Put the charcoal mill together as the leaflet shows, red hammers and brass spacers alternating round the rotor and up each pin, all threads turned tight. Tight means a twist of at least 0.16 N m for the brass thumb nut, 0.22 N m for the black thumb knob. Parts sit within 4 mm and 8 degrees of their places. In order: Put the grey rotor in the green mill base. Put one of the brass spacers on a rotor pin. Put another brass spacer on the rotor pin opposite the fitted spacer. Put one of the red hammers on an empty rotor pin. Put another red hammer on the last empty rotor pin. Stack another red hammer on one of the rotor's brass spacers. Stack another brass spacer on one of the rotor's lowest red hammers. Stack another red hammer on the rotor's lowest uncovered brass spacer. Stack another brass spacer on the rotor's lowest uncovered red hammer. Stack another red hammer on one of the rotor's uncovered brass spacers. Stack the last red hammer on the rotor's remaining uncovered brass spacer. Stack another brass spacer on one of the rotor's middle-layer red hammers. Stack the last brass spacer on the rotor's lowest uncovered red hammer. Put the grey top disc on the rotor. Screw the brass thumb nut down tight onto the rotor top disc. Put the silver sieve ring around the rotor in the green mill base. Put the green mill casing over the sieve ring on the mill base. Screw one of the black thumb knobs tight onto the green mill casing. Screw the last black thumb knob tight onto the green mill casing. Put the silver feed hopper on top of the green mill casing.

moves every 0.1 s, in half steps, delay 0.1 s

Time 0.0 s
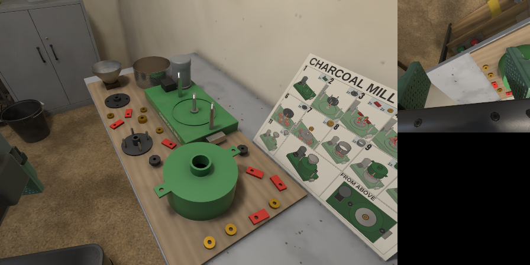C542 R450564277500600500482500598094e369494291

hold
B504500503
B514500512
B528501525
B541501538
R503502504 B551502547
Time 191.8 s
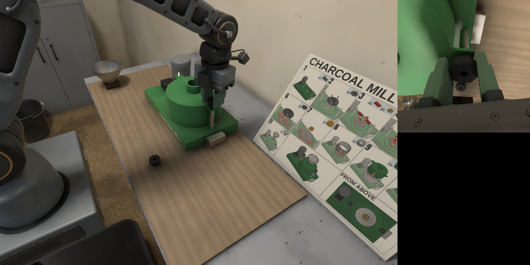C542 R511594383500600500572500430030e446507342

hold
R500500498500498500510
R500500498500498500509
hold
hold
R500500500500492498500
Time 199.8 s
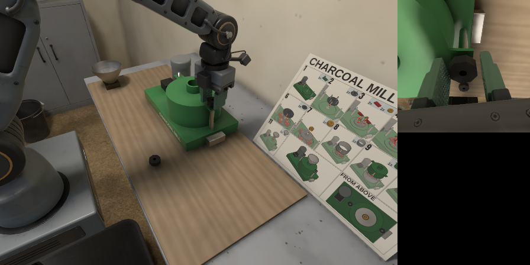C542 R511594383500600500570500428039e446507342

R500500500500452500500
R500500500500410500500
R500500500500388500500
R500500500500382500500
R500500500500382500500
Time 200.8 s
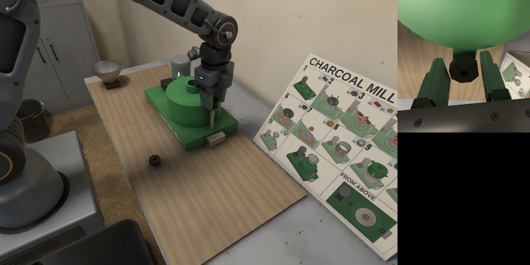C542 R511594383500600500562500579039e446507342

R500500500498384500500
R500500500498382500500
R500500500500382500500
R500500500500384500500
R502500500500384500500
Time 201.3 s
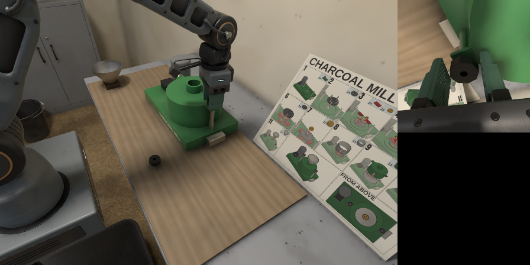C542 R510594383500600500462500592039e446507342

R500500500498382500500
R500500500498382500500
R500500500500382500500
R500500500500384500500
R500498500500384498500
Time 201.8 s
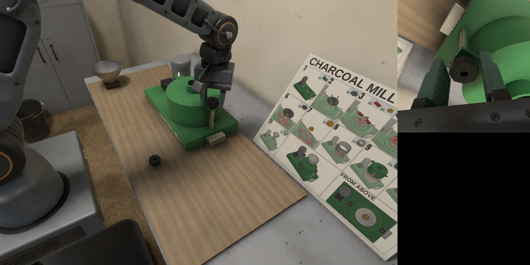C542 R511594383500600500403500522039e446507342

R500498500500382498500
R500500500500384500500
R500500498498384500500
R500500500498382500500
R500500500500382500500
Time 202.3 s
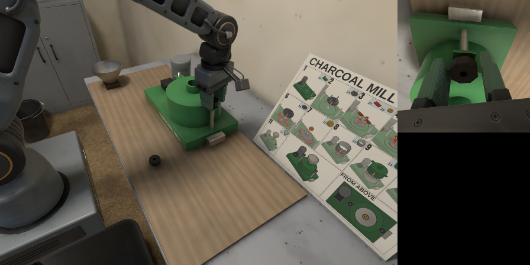C542 R511594383500600500432500427039e446507342

R500500500500390500500
R500500500500430500500
R500500500500474500500
hold
hold
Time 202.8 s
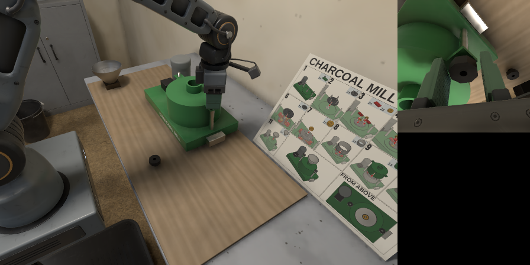C542 R511594383500600500499500400039e446507342

R500500500500500500460
hold
hold
hold
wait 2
R500500498500508500500
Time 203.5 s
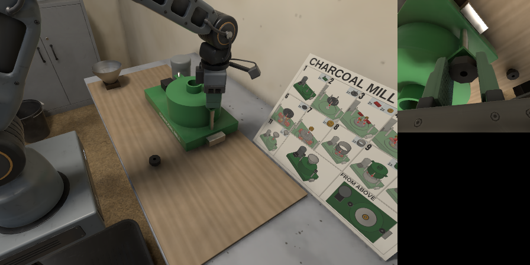C542 R511594383500600500499500400031e446507342

R500500500500548500500
R500500500500590500500
R500500500500612500500
R500500500500616500500
R500500500502618500500
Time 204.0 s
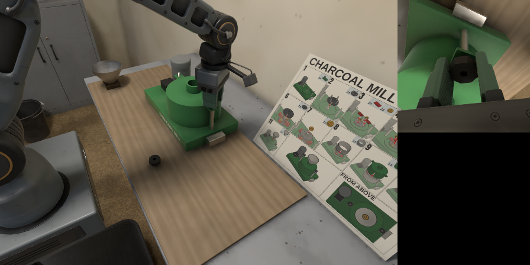C542 R511594383500600500458500409030e446507342

R500500500502618500500
R500500500502618500500
R500500500502616500500
R500500500502618500500
R500500500502616500500
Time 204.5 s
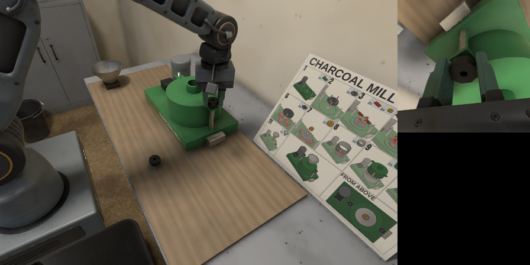C542 R511594383500600500400500492030e446507342

R502500500502618500500
R502500500502618500500
R502500500502618500500
R502500500502618500500
R502500500502616500500
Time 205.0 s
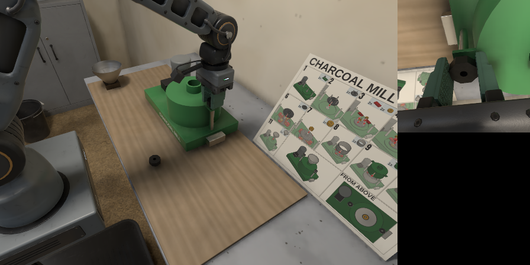C542 R510594383500600500444500583030e446507342

R502500500502618500500
R502500500502618500500
R502500500502616500500
R502500500500616500500
R502500498500620500500
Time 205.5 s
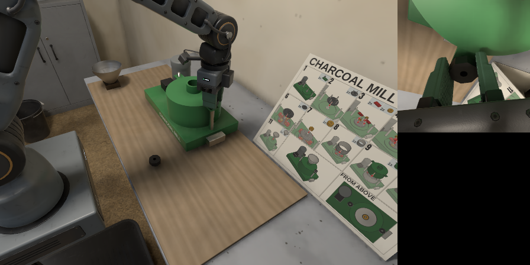C542 R510594383500600500553500585030e446507342

R502500498502620500500
R502500498502618500500
R502500498500616500500
R502500498500616500500
R500500498500618500500
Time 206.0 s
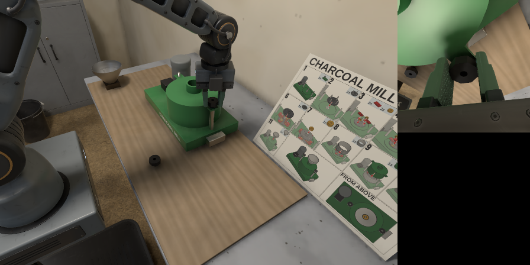C542 R511594383500600500600500495030e446507342

R500500498500610500500
R500500498500570500500
R500500498500528500500
hold
hold
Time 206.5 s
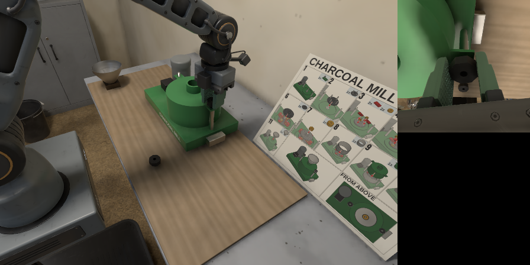C542 R511594383500600500570500429030e446507342

R500500498500498500510
R500500498500498500509
hold
hold
hold
hold
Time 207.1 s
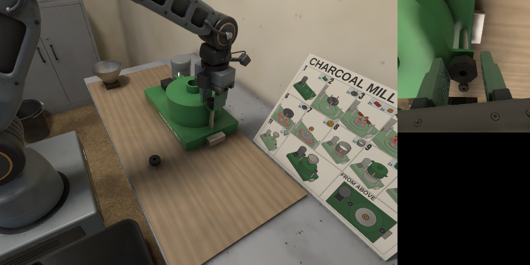C542 R511594383500600500570500429040e446507342

R500500500500492500500
R500500500500452500500
R500500500500408500500
R500500500500384498500
R500500500500380498500
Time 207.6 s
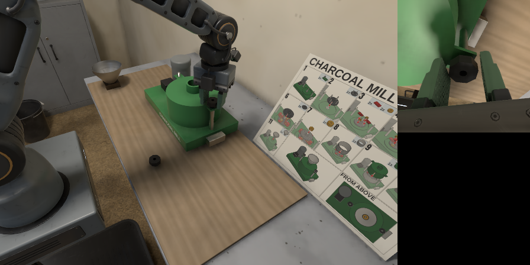C542 R511594383500600500590500455039e446507342

R500500500500378500500
R500500500498380500500
R500500500498378500500
R500500500500380500500
R500500500500380500500
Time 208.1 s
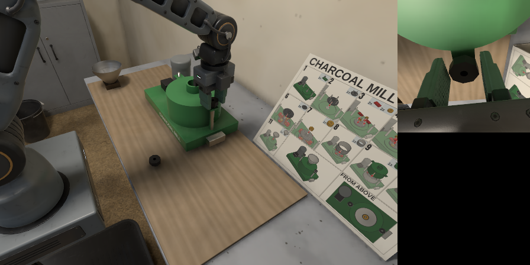C542 R510594383500600500581500559039e446507342

R500500500500380500500
R500500500498378500500
R502500500498378500500
R500500500500380500500
R500500500500380500500
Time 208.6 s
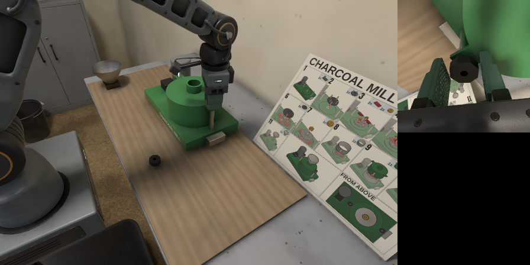C542 R511594383500600500485500599039e446507342

R500500500500380500500
R500500500500378500500
R500500500500378500500
R500498500500388498500
R500500500500428498500
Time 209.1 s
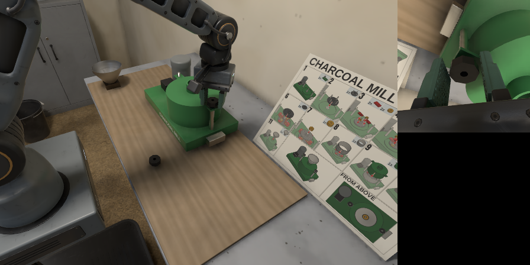C542 R511594383500600500403500523039e446507342

R500500500500470500500
hold
hold
R500500500500502500460
hold
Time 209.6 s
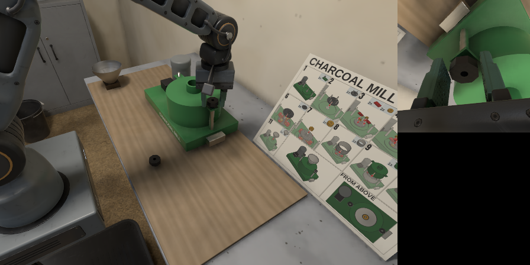C542 R511594383500600500400500500039e446507342

hold
hold
hold
hold
R500500500500506500500
R500500500500544500500
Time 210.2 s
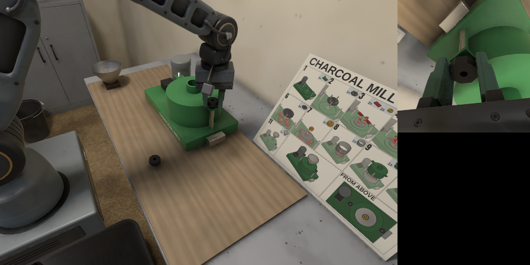C542 R511594383500600500400500501030e446507342

R500500500500584500500
R500500500500604500500
R500500500500608500500
R502500500500608500500
R502500500500610500500
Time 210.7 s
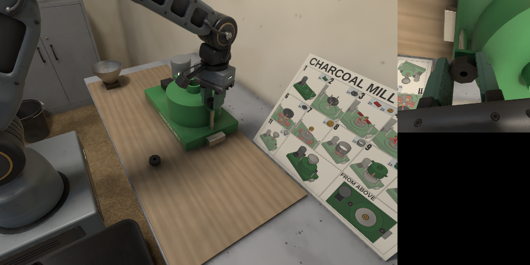C542 R510594383500600500423500564030e446507342

R502500500500610500500
R502500500502610500500
R502500500502608500500
R502500500502608500500
R502500500502610500500
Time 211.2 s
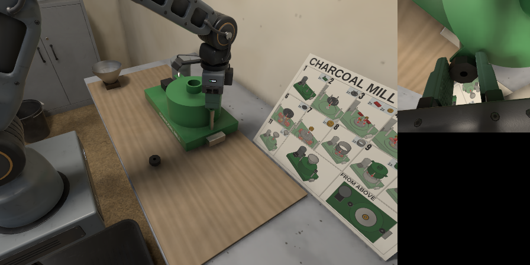C542 R510594383500600500520500598030e446507342

R502500500502610500500
R502500500502608500500
R502500500502608500500
R502500498502610500500
R502500498502608500500
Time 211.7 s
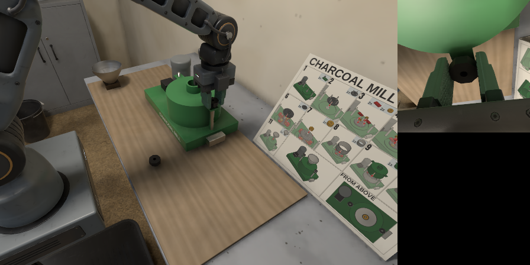C542 R510594383500600499593500537030e446507342

R502500498502598498500
R500500498502582498500
R500500498500562500500
R500500498500544500500
R500500500500524500500
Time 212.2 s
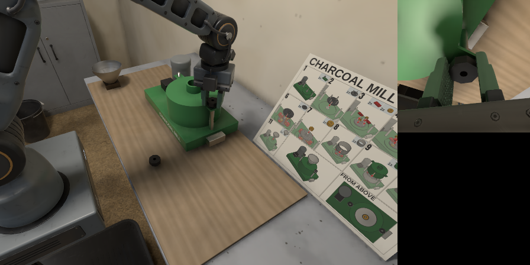C542 R511594383500600500595500470031e446507342

R500500500500512500500
hold
hold
R502500500500504500511
hold
hold
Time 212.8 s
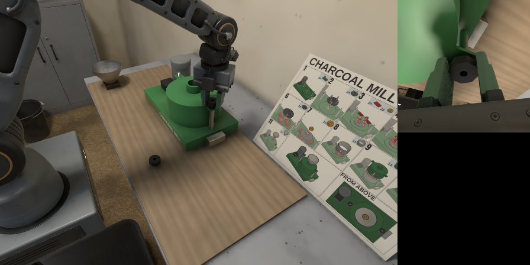C542 R510594383500600500592500461031e446507342

hold
R498498500
R498490500
R498478498
R495464495500492500500
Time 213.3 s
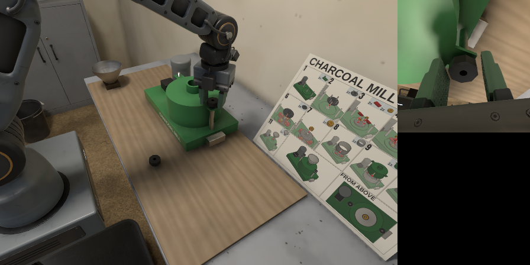C542 R511594383500600500592500460042e446507342

R488456490500480500500
R471470480500458500500
R453492469500432500500
R437518457500410500500
R428540451500396500500
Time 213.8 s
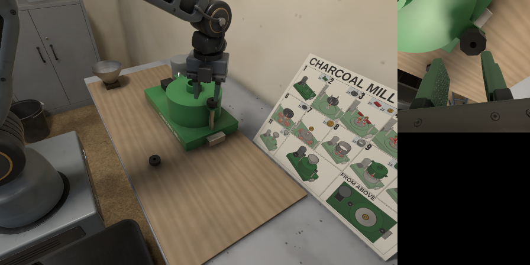C542 R505587379500600500599500488042e439502337

R423558449498390500500
R425570449498390500500
R423576449498390500500
R425576449500390500500
R428572451500396500500
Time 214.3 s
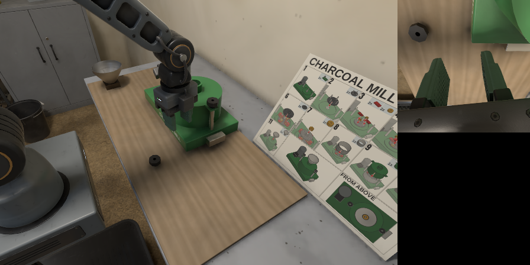C542 R485602366500600500566500575042e430497331

R434568454498404500500
R450550467498428500500
R468534479500452502500
R484516490500476502500
R495506497
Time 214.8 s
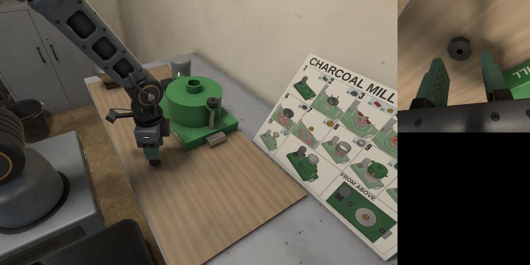C542 R470617356500600500499500600042e429497330

hold
hold
R500510500500500500500
R500522500
R502532500
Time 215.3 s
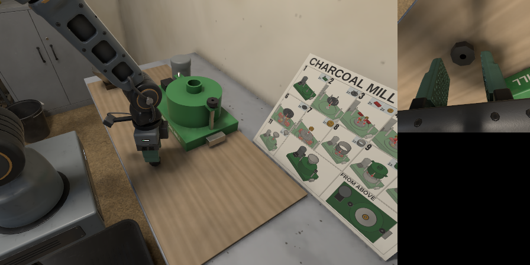C542 R470618356500600500495500600042e430497331

R502536498500498500500
R500528498
R500516500
R500506500
hold
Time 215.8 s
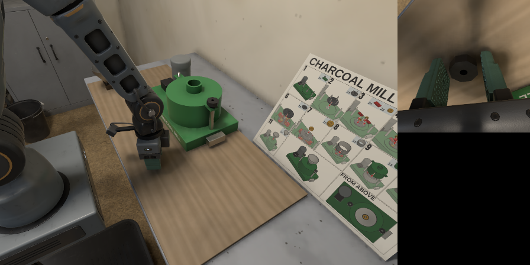C542 R470625356500600500494500600042e436500335

R500500500
hold
R500500500500500500460
R500500500500500500460
R500500500500500500460
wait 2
R500500500500500500468
R500498500
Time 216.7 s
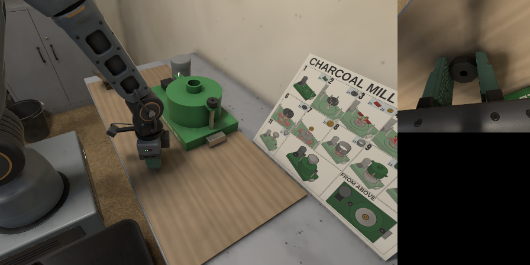C542 R470626356500600500494500600031e437500335

R500490502
R501478504500496500500
R503456520500480500500
R506436540500462500500
R512420563500440500500
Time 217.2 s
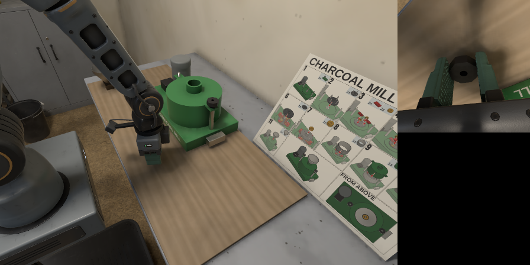C542 R470623356500600500492500600030e433498333

R515414581500422500500
R518410592500412500500
R519412598500408500500
R518424600500404500500
R518440604500400500500
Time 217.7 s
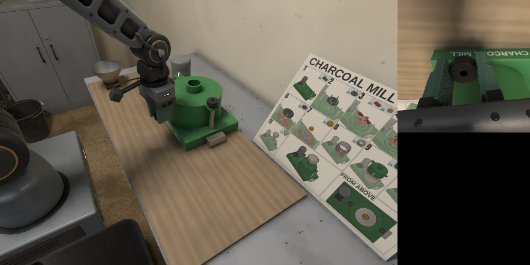C542 R474599378500600500429500570030e425496333

R521458608500396500500
R521472610500394500500
R521482610500394500500
R521484610500394500500
R520486604500400500500
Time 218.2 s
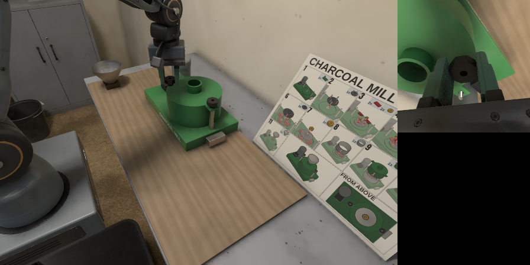C542 R479588403500600499400500494030e431502346

R519488596502410500500
R513492573502432500500
R509496547502454500500
R505498521500476500500
hold
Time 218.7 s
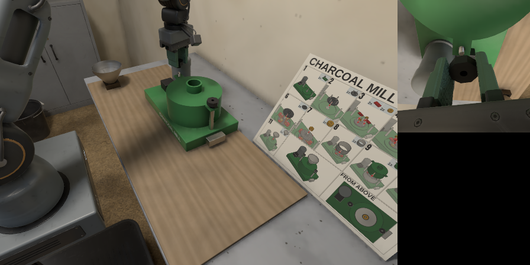C542 R483585427500600500435500424030e437512359

R500500500
hold
R500502500
R500508498
R497518496
R497524496
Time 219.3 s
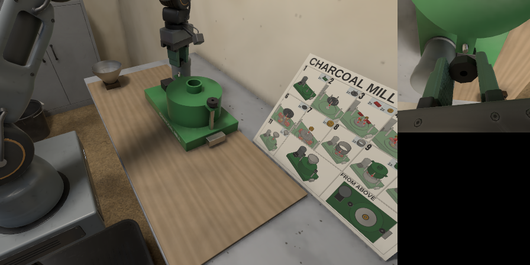C542 R484586428500600500438500422030e438512360

R498528498
R500526500
R500520500
R500514500
R500508500
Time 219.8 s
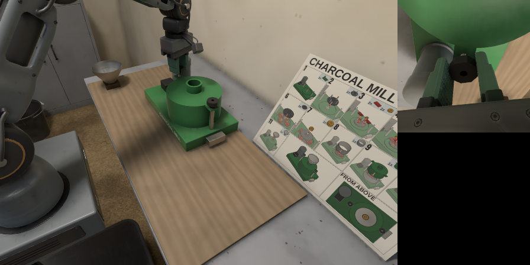C542 R483592428500600499437500422030e438513361

R500504500
hold
hold
R500502498502550500500
R500502498502598500500
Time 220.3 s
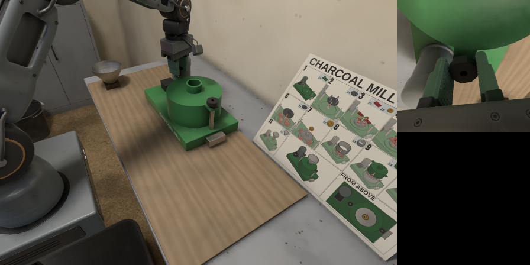C542 R483593428500600500435500424030e438514362

R500502498500620500500
R500502498500624500500
R502502498500626500500
R502502498500624500500
R500502498500624500500
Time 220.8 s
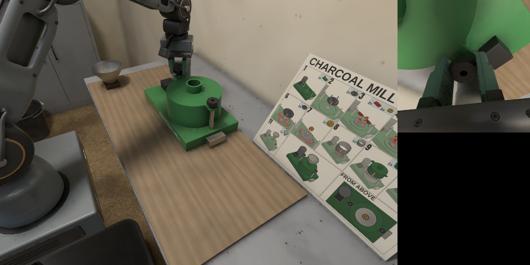C542 R483593428500600500401500510030e438514361

R500502498500626500500
R500502498500624500500
R500502498502624500500
R500502498502624500500
R500502498500626500500
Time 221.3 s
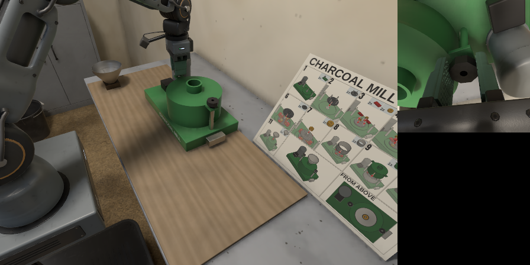C542 R483593428500600500474500597030e438514361

R500502498500626500500
R500502498500624500500
R500502498500624500500
R500502498500624500500
R500502498502624500500
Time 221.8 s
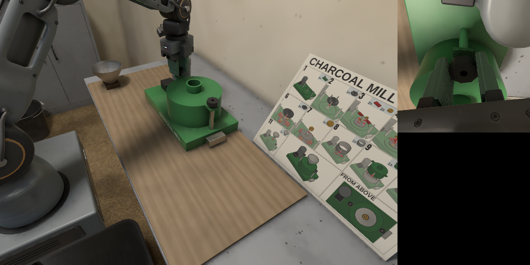C542 R483593428500600500575500566030e438514361

R500502498502626500500
R500502498500626500500
R500500498500616500500
R500500498500576500500
hold
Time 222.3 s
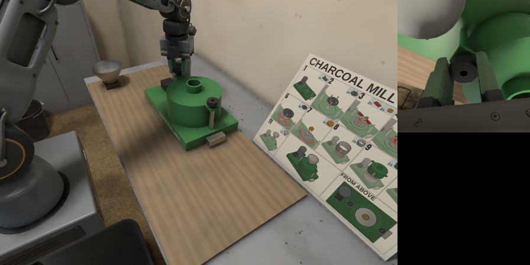C542 R483593428500600500597500474030e438514361

hold
hold
R500500498500500500510
R500500498500500500509
hold
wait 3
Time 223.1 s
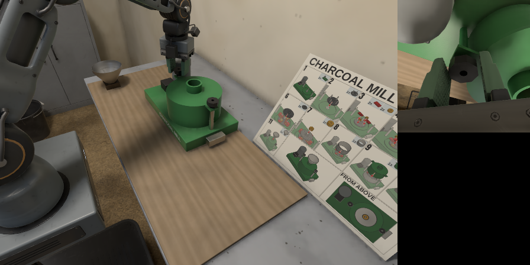C542 R483594427500600500592500462038e438514361

R500500500500476500500
R500500500500430500500
R500500502500396500500
R500500502500384500500
R500500500500384500500
